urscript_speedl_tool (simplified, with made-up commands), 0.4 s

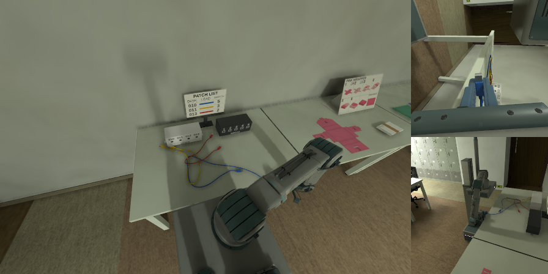R 341 799 303, -98 20 -2, -20 -97 -10, 12. Base. Camera 813, 0 76 65, 100 0 0

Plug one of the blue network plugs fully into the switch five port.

speedl(in_tool([-0.053, 0.098, -0.025, 0.89, 0.40, -0.58]), a=5)
rq_move(254)
set_base([0.000, 0.000, 0.000])
